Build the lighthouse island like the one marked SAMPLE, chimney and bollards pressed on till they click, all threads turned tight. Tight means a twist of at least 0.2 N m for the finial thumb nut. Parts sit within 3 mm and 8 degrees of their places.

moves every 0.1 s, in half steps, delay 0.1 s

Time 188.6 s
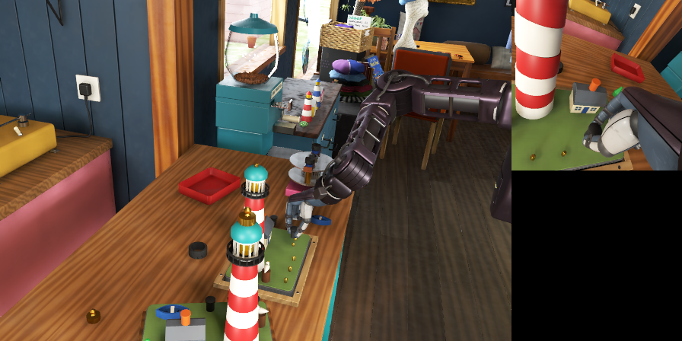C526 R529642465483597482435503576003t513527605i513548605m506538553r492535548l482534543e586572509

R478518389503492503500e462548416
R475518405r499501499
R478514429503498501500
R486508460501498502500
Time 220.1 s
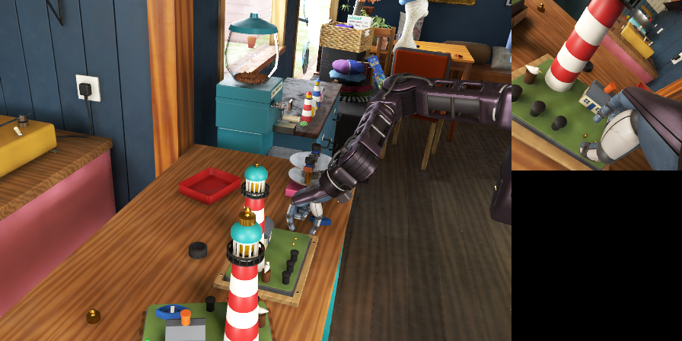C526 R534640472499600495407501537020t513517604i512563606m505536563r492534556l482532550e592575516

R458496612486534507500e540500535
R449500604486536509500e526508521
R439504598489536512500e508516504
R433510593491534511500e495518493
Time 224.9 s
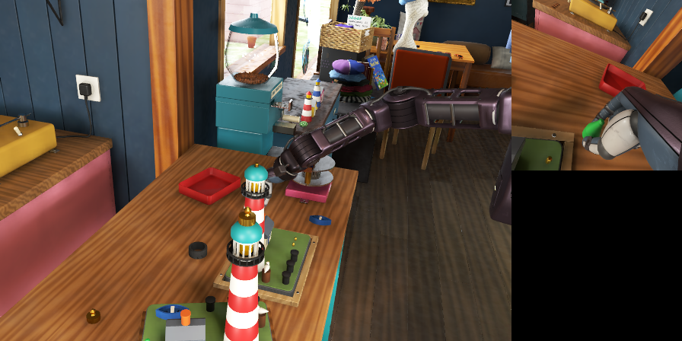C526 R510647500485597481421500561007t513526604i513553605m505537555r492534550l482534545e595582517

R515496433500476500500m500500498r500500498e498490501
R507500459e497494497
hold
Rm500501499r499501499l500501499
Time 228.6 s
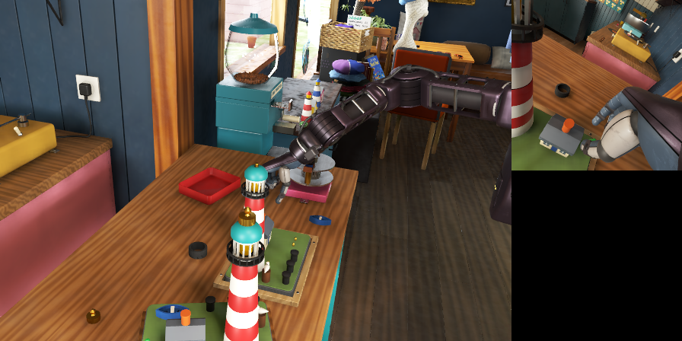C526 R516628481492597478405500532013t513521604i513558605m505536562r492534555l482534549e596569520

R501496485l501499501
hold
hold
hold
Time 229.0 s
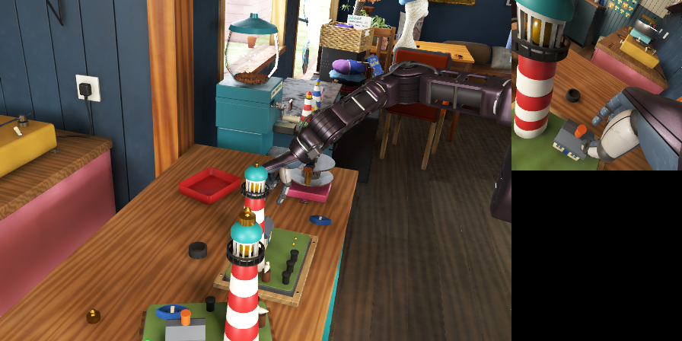C526 R516627478493597477404500529013t513521604i513558605m505536562r492534556l482533550e595568520

R490512497
R482524496
R478536493
R480538492
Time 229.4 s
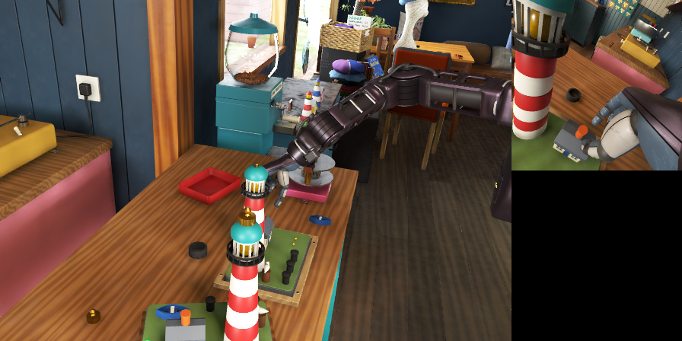C526 R514630478493597477404500529013t513521604i513558605m505536562r492534556l482533550e594570519

R489538491
R495530491
R499518492
R499506496
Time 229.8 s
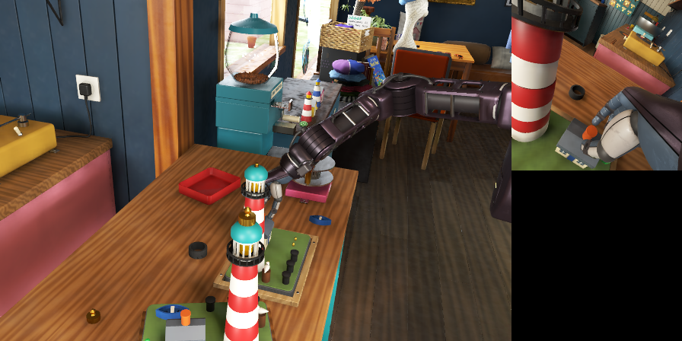C526 R511637476493597477404500529013t513521604i513558605m505536562r492534556l482533550e592575515

hold
Rt500504500i500495500
hold
Rt500504500i500494500
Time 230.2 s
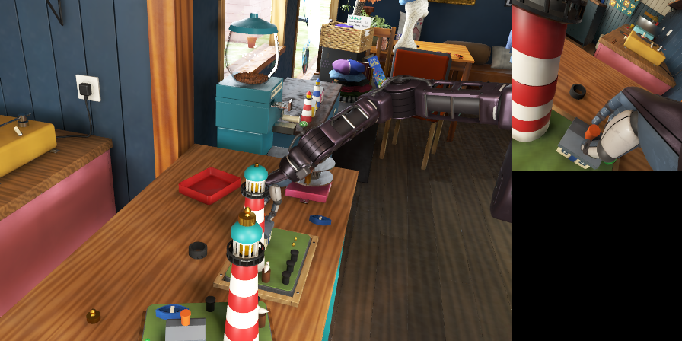C526 R511638476493597477404500529012t513522604i513557606m505536562r492534556l482533550e591576515

Rt500504500i501494500
Rt500504500i501494500
Rt500504500i501494500
Rt500502499i500496498
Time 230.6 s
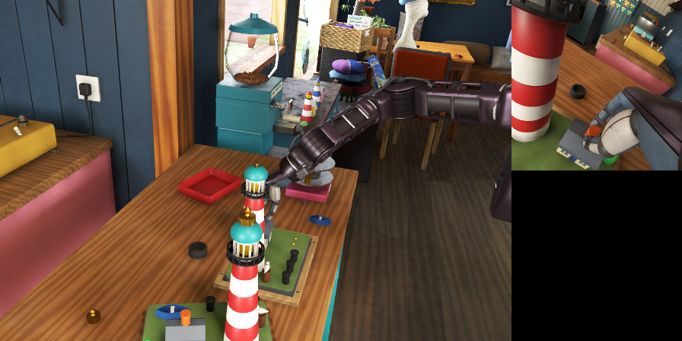C526 R511638476493597477404500529004t513526605i513551606m505536562r492534556l482533550e591576515

Rt500503499i500495498m500500498r500501498l500500499
Rr500500498l500500498
Rt500504499i500497499m500500497r500500497
Rr500500498
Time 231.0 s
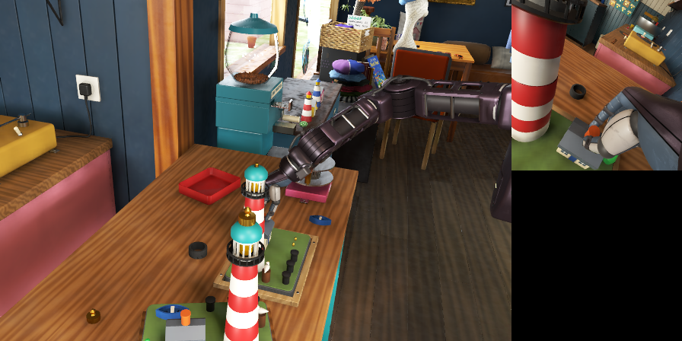C526 R511638476493597477404500529004t513526605i513549605m505536561r492534554l482533548e591576515

R501498497
R501496497
R501494497
R501494497
hold
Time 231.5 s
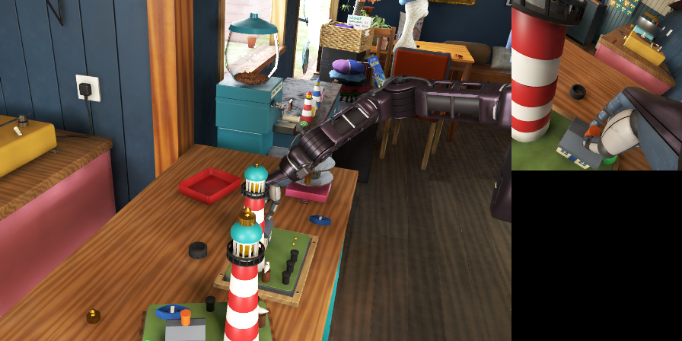C526 R511638476493597477404500529004t513526604i513549605m506536559r492534552l482533548e591575515

hold
hold
R501500497t501508498i501493498m500500499r500501499l500501499
R501502497t501513496i502488496m500500498r500501498l500501498
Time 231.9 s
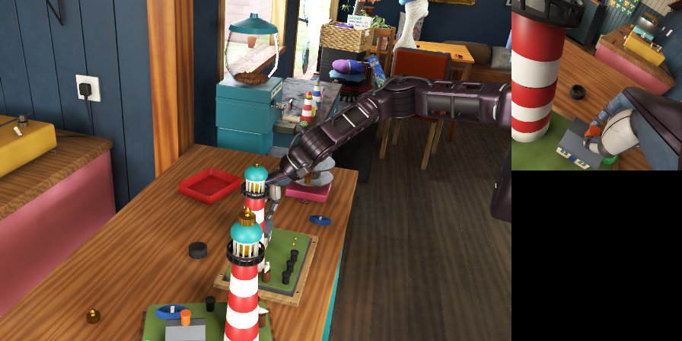C526 R511637476493597477404500529004t513526604i513549605m506536559r492534552l482533548e591575515

R501504497t502515495i503486494m500500497r500500498
R501504497t501511497i502490496m500500498
Rt500503499i500497499m500500501r500500501l500500501
Rt500498500i499502500
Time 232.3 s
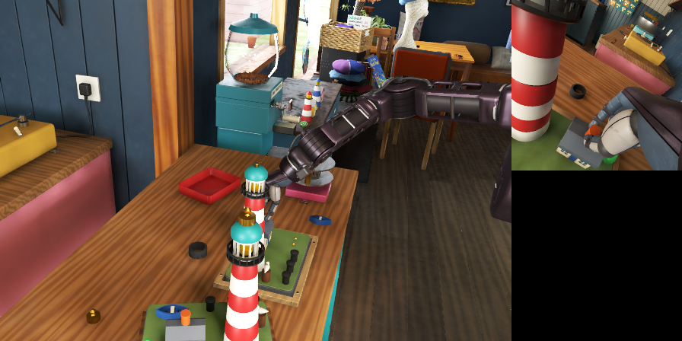C526 R511638476493597477404500529002t513528604i514549605m506537557r492534550l482534546e591576515

Rt500496500i499503500
Rt500494500i499505500
Rt500493500i499508500m500500502r500500502l500500501
R501496497t500497500l500499502
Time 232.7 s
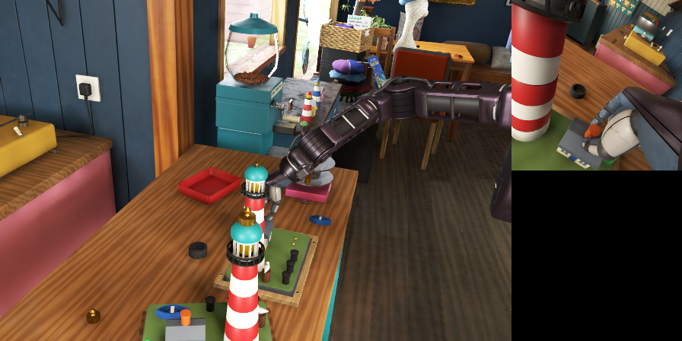C526 R511638476493597477404500529009t513523604i513553605m506537558r492535552l482534547e591576515

R503484501i500503500l501499502
R505470502m500500502r500500502l501499502
R520466495500498500500
R536472481t500499500i500501500l500500501e515476520
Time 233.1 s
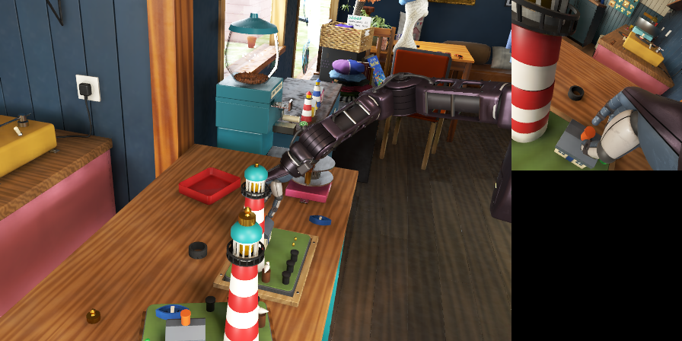C526 R513634477493597477404500529014t513521604i513558605m506536561r492534555l482533550e593573517

R555488464r500499501e515486518
R571506450i500501500
R577522441
R573534443m500500501
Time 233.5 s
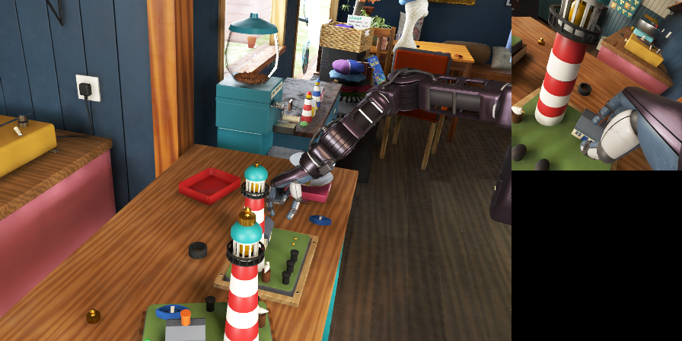C526 R525634469493597477404499528015t513520604i513559605m506537562r492533556l482533550e596574520

R558536454
R540530469
R521518482
hold
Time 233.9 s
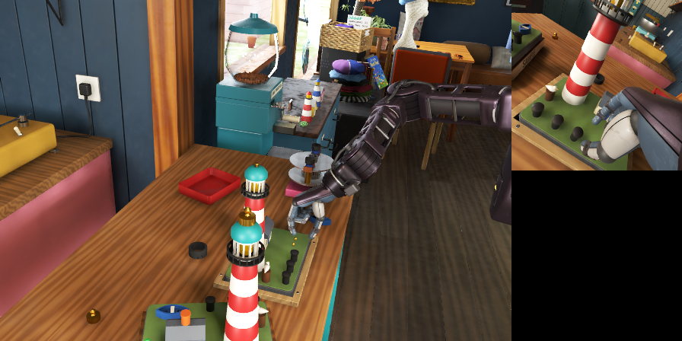C526 R534640462493597477404500528015t513520604i513559605m506536562r492533556l482533550e597579520

R501502497
hold
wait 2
R490514497e493504492
R480528496e488512485
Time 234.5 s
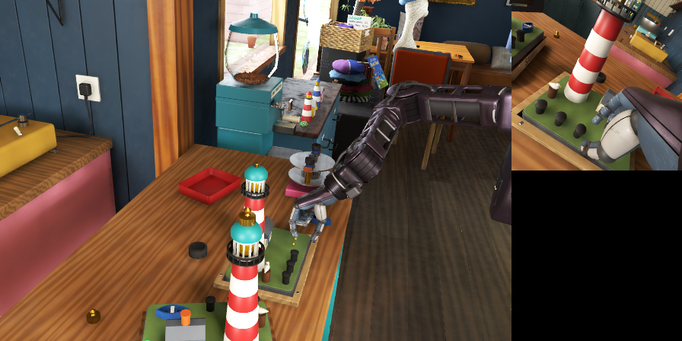C526 R535640462493597477404500528015t513520604i513559605m506536563r492533556l482533550e597580520

R478540493e487520481
R482542491
R490540489
R496534489
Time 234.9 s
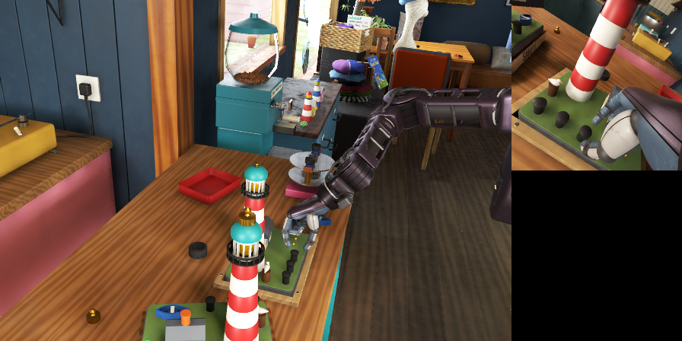C526 R531647461493597477404500528015t513520604i513559605m506536563r492533556l482533550e595584517

R499522492
hold
hold
Rt500504500i500495500
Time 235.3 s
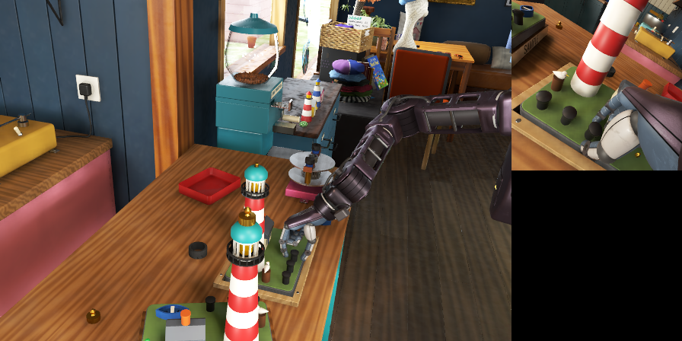C526 R530652460493597477404500528015t513520604i513559605m506536563r492533556l482533550e595588515

hold
Ri500495500
Rt500503500i500495500
Rt500503500i501495500
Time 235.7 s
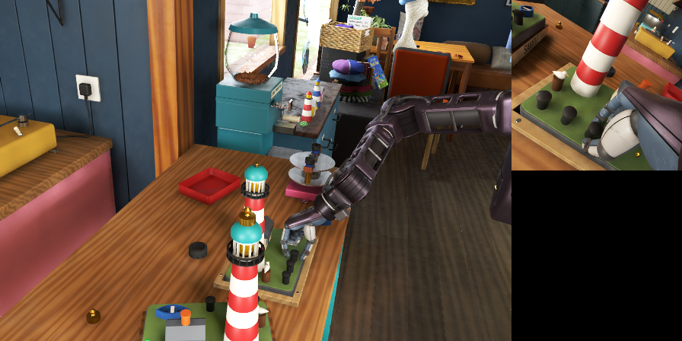C526 R530652460493597477404500528009t513523604i513554605m506536563r492533556l482533550e595587515

Rt500503500i501494500
Rt500503500i500500499
Rt500503500
Rt500504500
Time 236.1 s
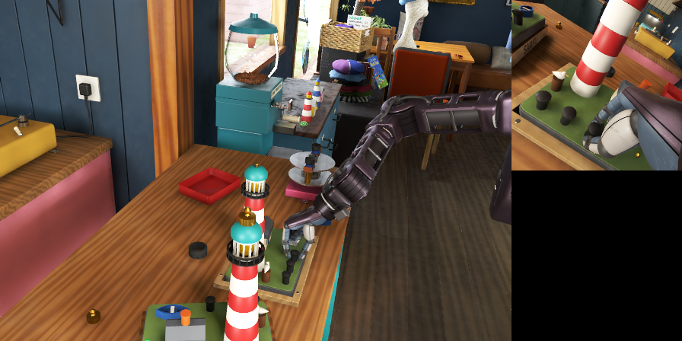C526 R530652460493597477404500528005t513526604i513552606m506537563r492533556l482533550e595587515

Rt500502499i501493499m500500499r500500499l500500499
Rt500501499m500500498r500500498l500500498
Rm500500497
R501498497r500500498l500500498
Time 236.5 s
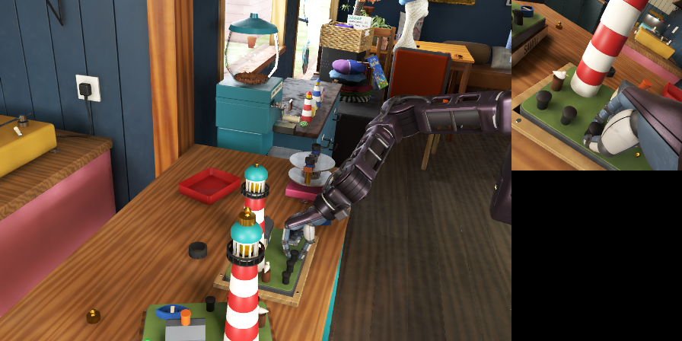C526 R530652460493597477404500528004t513527604i513551606m506537561r492533554l482533549e595587515

R501496497m500500498
Rt500503500i500495499r500501498
R501494497
hold
R504494499
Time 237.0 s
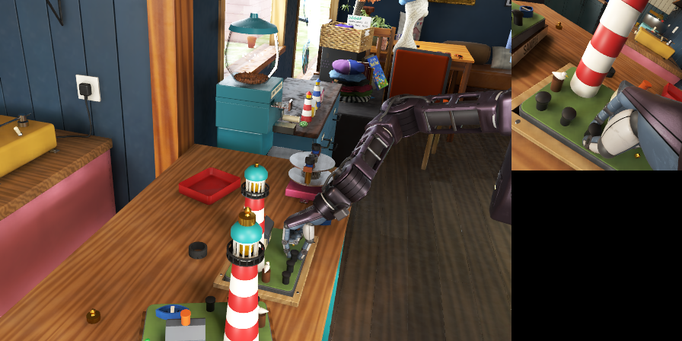C526 R530652460493597477404500528004t513527605i513551606m506537559r492534552l482533547e594587515

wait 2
R501496497
hold
Rt500501499i500497499
R501496497500502500500t500501500i500501500
Rt500498500i500502500
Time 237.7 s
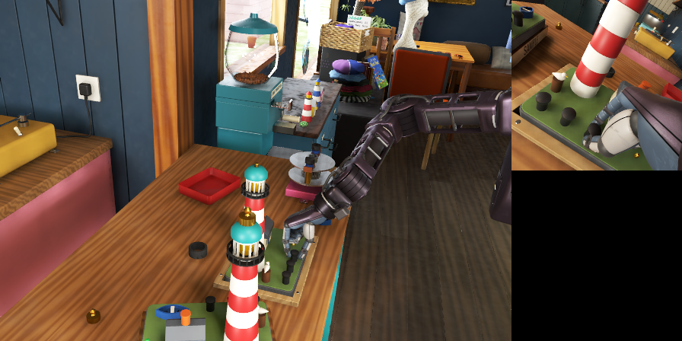C526 R530652460493597477404500528005t513527605i513552606m506537559r492534552l482533547e595587515

Rt500496500i499504500
Rt500491500i499509499m500500501r500500501l500500501
Rt500494500i500508499m500500502r500500502
R503492501i500504499
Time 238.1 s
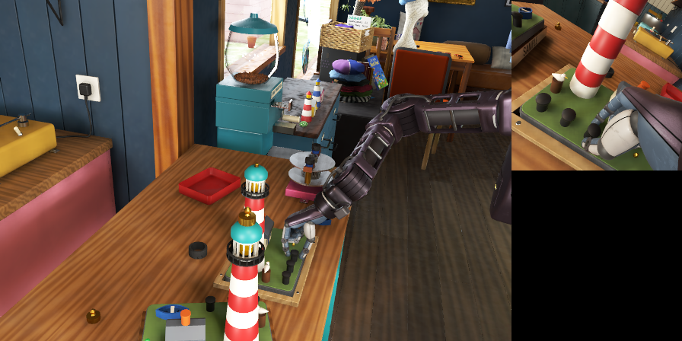C526 R530651460493597477404500529014t513521605i512558606m506537559r492534552l482533548e594587515

R503478503m499500502r500500502l500500501
R503468503i500498500l501500501
R504464499l501500501e496472506
R504468486m500500501r500500501l500500501
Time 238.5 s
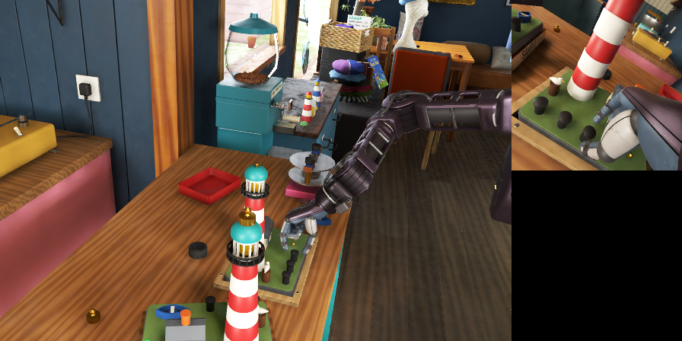C526 R530648461493597477404500529017t513519605i512560605m505536561r492534554l482533549e595585516

R506474468l500500501
R506478458
R506480458
R504486469
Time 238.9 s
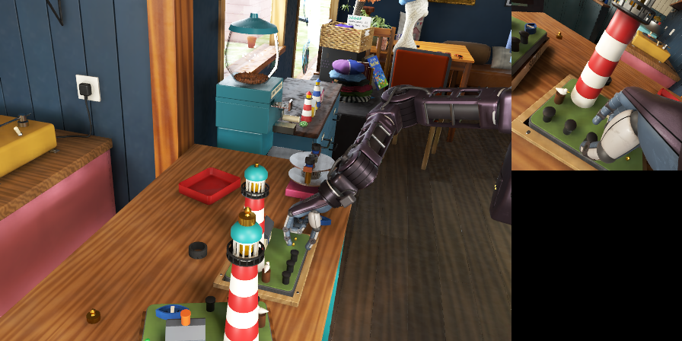C526 R531642455493597477404500529016t512519605i512559605m505536562r492534555l482533550e592581514

R502492482
hold
hold
hold
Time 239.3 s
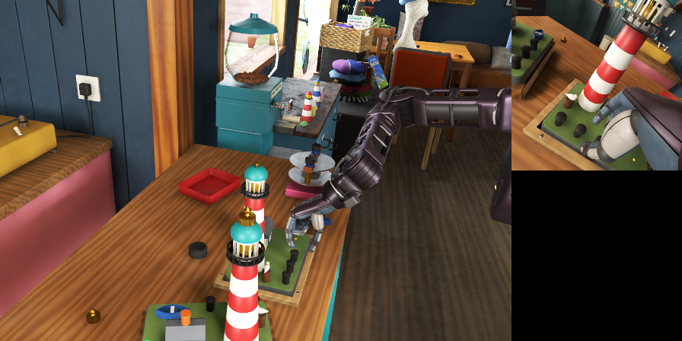C526 R532640452493597477404500529016t512519605i512559605m505536562r492534555l482533550e591581513

R489514498
R478530497
R477542495
R482544491
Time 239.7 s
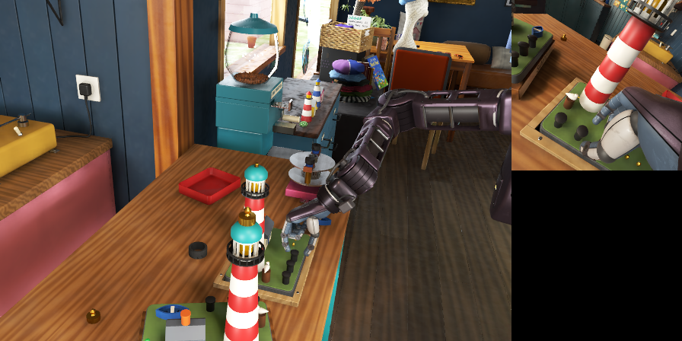C526 R529644452493597477404500529016t512519605i512559605m505536562r492534555l482533550e590583512

R490542491e494522483
R497536491
R498520494
R499508496
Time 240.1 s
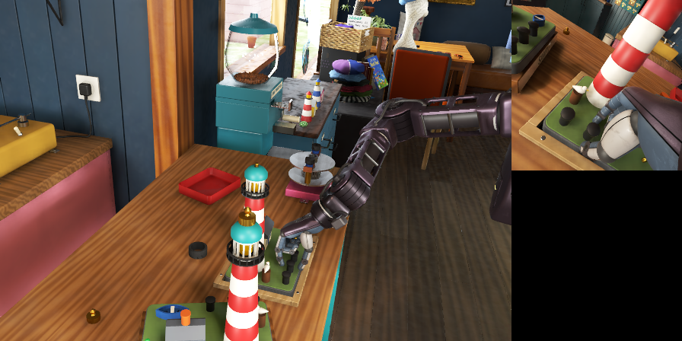C526 R527652451493597477404500529016t512519605i512559605m505536562r492534555l482533550e589588508

hold
Rt500505500i500495500
hold
Rt500505500i500494500
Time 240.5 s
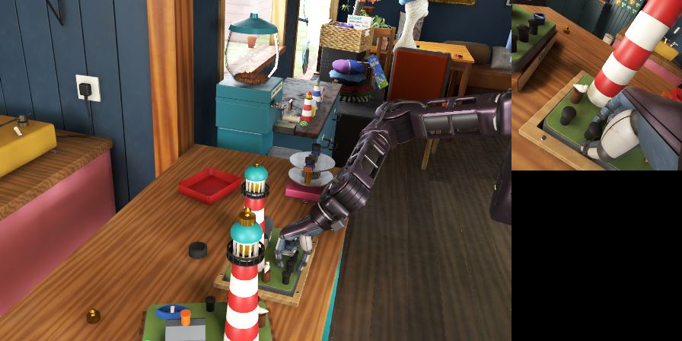C526 R527652451493597477404500529013t513521605i513557605m505536562r492534555l482533550e589589508

Rt500505500i500494500
Rt500504500i501494500
Rt500505500i501494500
Rt500505500i500499500
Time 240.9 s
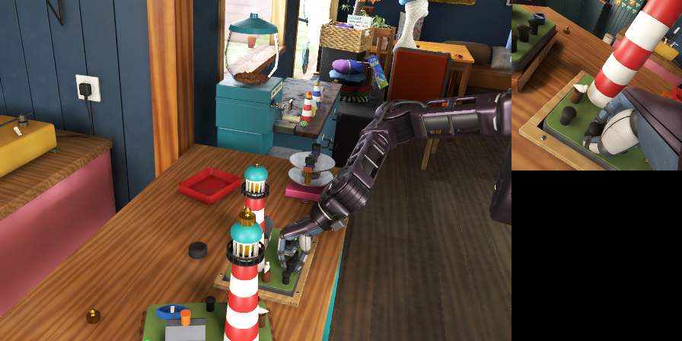C526 R527652451493597477404500529005t513527605i513551606m505536562r492534555l482533550e589589508

Rt500502499i500496499
Rt500503499i501494498m500500499r500500499l500500499
R501498497m500500498r500500498l500500498
Rm500500497
R501496497r500500498l500501498
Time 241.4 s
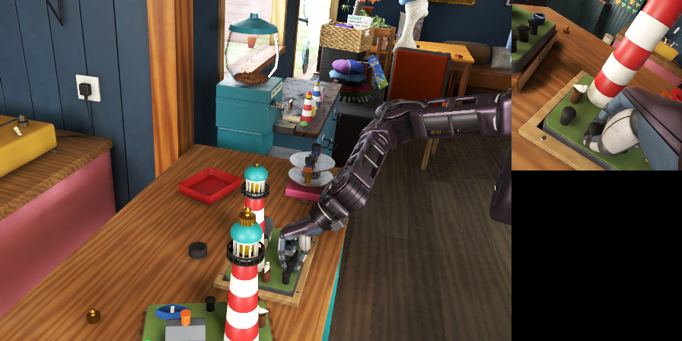C526 R527652451493597477404500529004t513527605i513551606m505537560r492534554l482533548e589589508

hold
R501494497
R501492497
hold
hold
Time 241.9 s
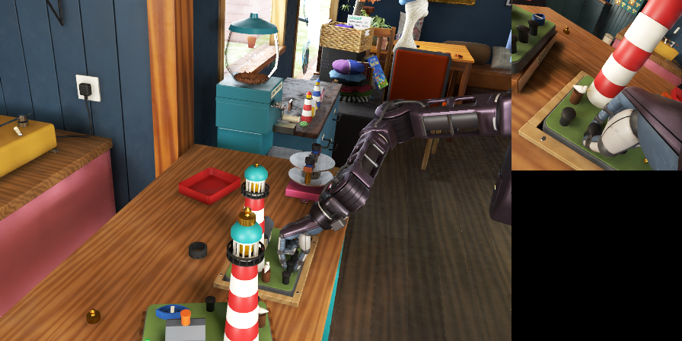C526 R527652451493597477404500529004t512527605i513550606m505537559r492534553l482534547e589588508

hold
Rt500502499i500497499
Rt500501500i499500500
Rt500498500i500502500
Rt500496500i500504500
Rt500491499i500509499m500500501r500500501l500500501
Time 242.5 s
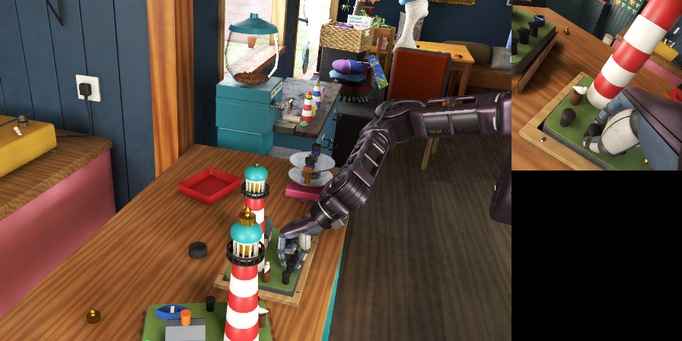C526 R527651450493597477404500529006t512526605i513552606m505537559r492534553l482534547e589588508

R502496499t501494499m500500502r500500502
R503482503i500505500l500500501
R504466505i500501500m500500502l500500501
R508458499500506500500r500500501l501499502
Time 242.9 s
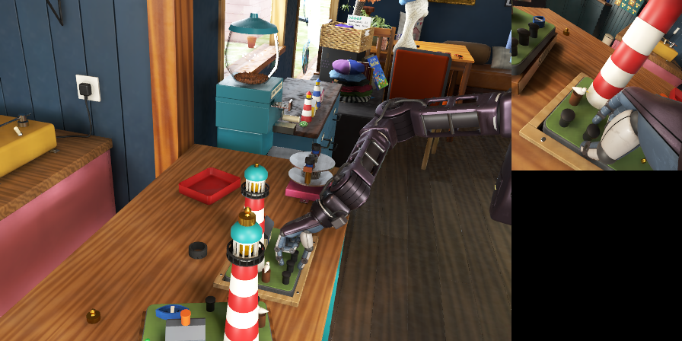C526 R527650451493597477404500529017t513519604i513560605m505537561r492534554l482534548e589587508

R512462487499514498500t500500501
R511472471499524498500e481492477
R505482460499532498500e471498459
R497490461500536500500e465496449
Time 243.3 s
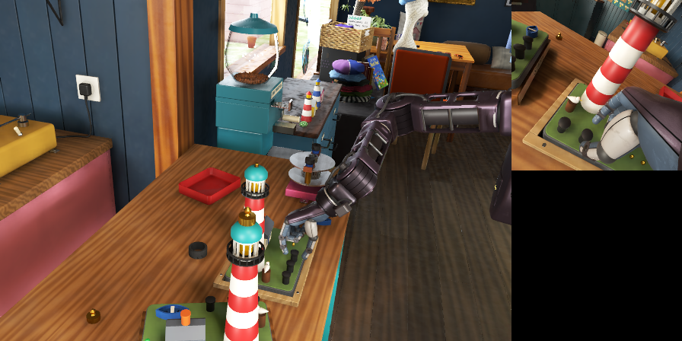C526 R529643449492597477407501538017t513519605i513560605m505536562r492534555l482533550e588584508

R490492465500538500500e464488445
R493492473502538499500e461466444
R498494477503536501500e457436437
R508496480503530501500e463428441
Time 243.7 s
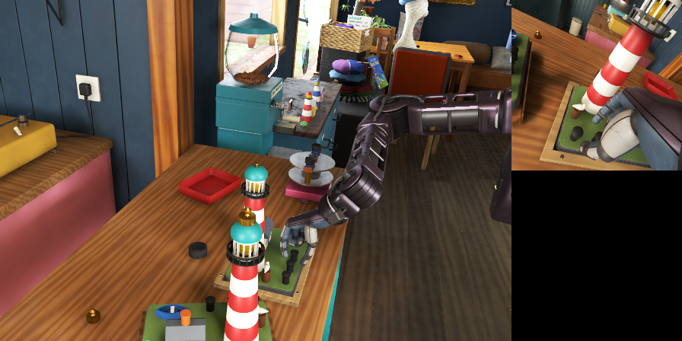C526 R528641443486597480420501560017t513519605i513560605m505536562r492534555l483533550e580582497

R512496487501524502500e476442455
R511498494e487466475
R506498498e496484489
R504500499502500499500e499498498
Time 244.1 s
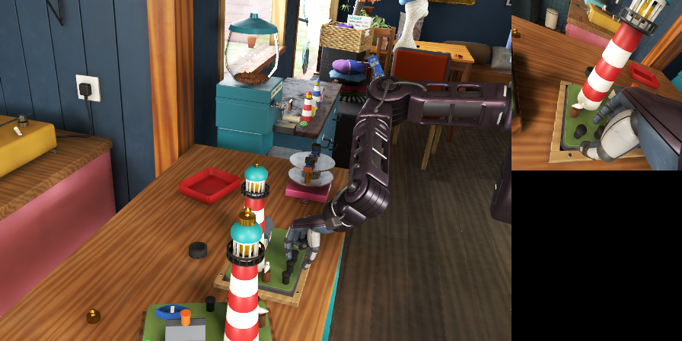C526 R529640440482597483431500572017t513519605i513560605m505536562r492534555l483533550e575570488

hold
R501502497
hold
R494506502
